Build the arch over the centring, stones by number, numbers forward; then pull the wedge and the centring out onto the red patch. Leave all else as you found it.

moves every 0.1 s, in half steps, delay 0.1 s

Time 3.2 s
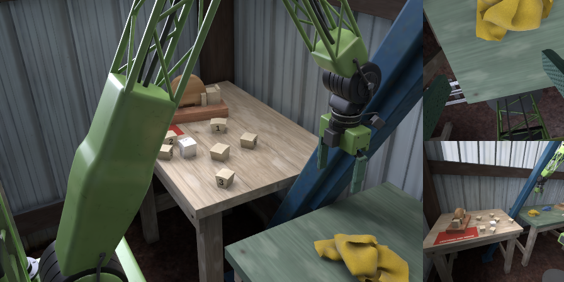C529 R569644458500600500546500411104e502492424

hold
R496502495
R490504486
R480510471
R470518453
R464524442
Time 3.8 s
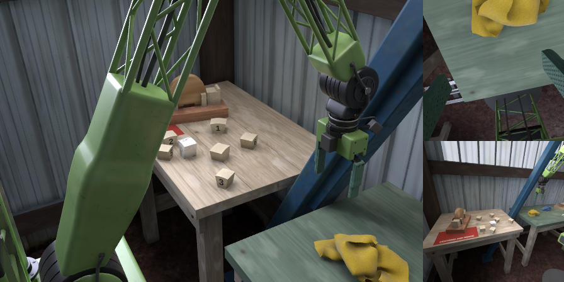C529 R565647452500600500546500411104e501491422

R460526437499500502500
R463524446
R472520461
R485514479
R495506492
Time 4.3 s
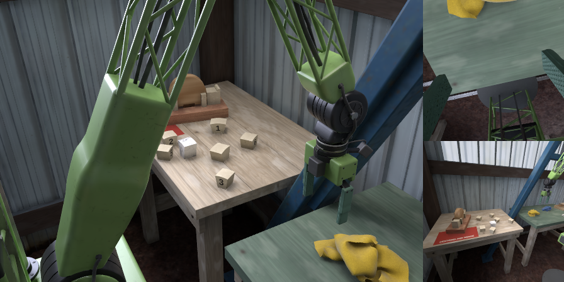C529 R556652440500600500546500411104e501490417

hold
hold
R500500500
B500501503
B500504511
B500508523
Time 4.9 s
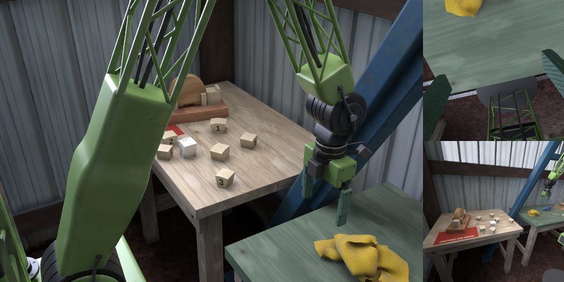C529 R556652441499600500546500411104e500490419

B500512535
B500516546
B501519555
B503522563
B504525570
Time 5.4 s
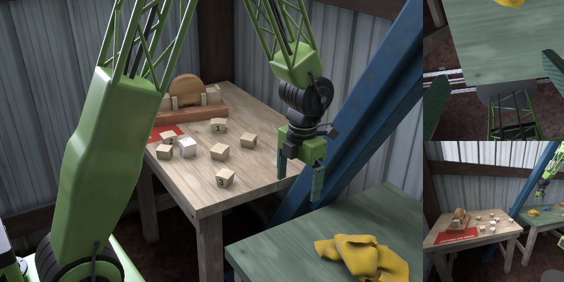C529 R541652469499600499560500420104e489490440

B504527575
B506528578
B509527579
B510526578
B511525576
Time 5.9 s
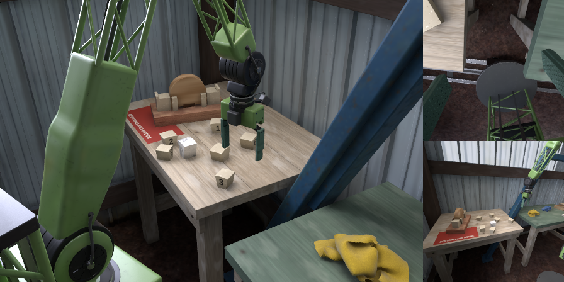C529 R507652514500600499580500440104e465490472

B512523572
B512521566
B511517559
B510514551
B509511541
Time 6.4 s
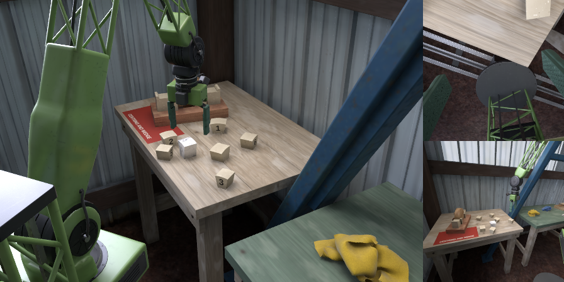C529 R471652545500600499592500462104e442490494

B507508530
B504504518
hold
hold
hold
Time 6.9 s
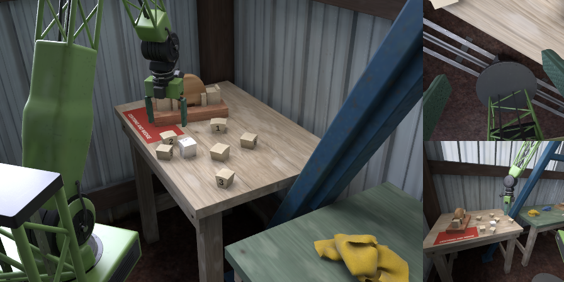C529 R459652554500600499595500469104e436490498

hold
R502502501
R504508505497500501500
R508516510494502501500
R519528519491504504500
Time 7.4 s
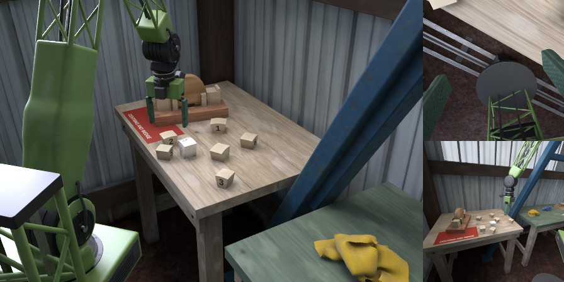C529 R459653554500600498595500469104e437492501

R531538526487504506500
R548546537480506506500
R560546547476508508500
R570542551472508511500
R577540553469508511474
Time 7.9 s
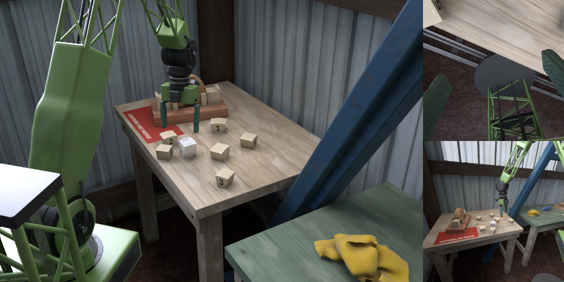C529 R471664563492598481593500463104e451506522

R576536552468510513500
R573536553470510514500
R571540549473510513500
R564544548474508512500
R559550542476508511500
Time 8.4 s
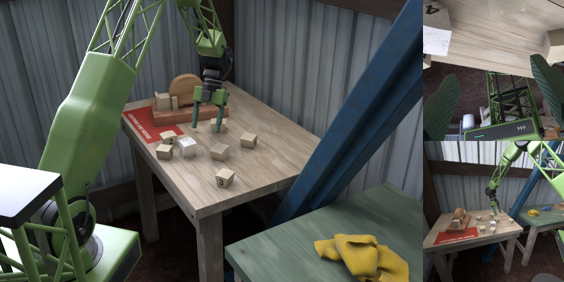C529 R491674577478587457589500455078e471531543

R549554538476506511500
R541556528480506509500
R529554521486506508500
R517540511491504506500
R508530505493502503500
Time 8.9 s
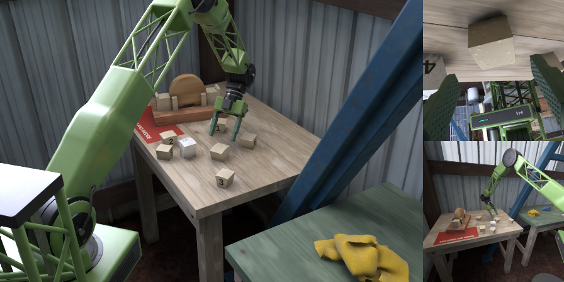C529 R502688585467576444586500450078e484554556

R502516501497500501500
hold
hold
hold
R497506493
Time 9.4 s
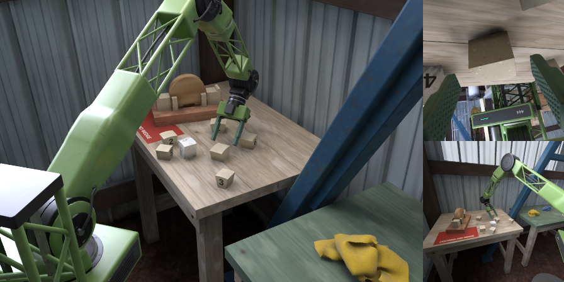C529 R503691585466574442586500450078e484556557

R493514489
R488526481
R485532474500500500494
R485534472
R486530477500500500490
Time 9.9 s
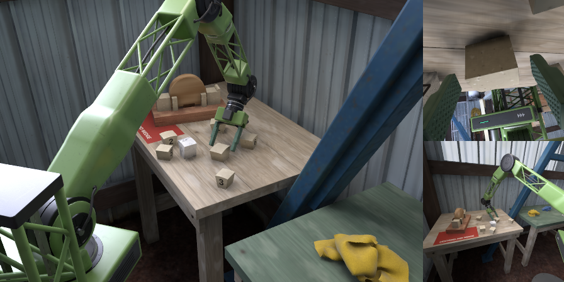C529 R500696581466574442586500450073e485558558

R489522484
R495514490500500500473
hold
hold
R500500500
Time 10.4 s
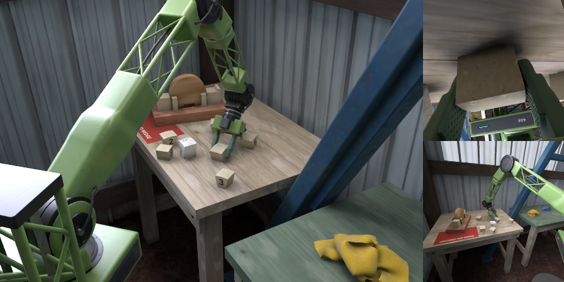C529 R498701577466574442586500450050e485559558

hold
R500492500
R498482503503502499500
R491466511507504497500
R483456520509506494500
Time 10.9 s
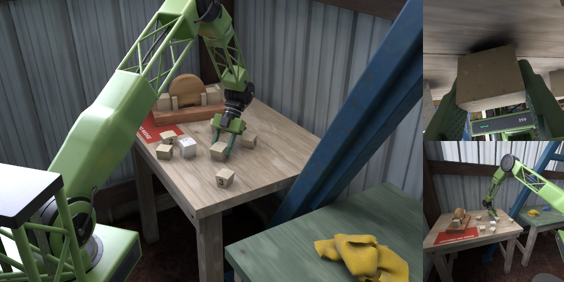C529 R497697578466576444586500448050e484555557

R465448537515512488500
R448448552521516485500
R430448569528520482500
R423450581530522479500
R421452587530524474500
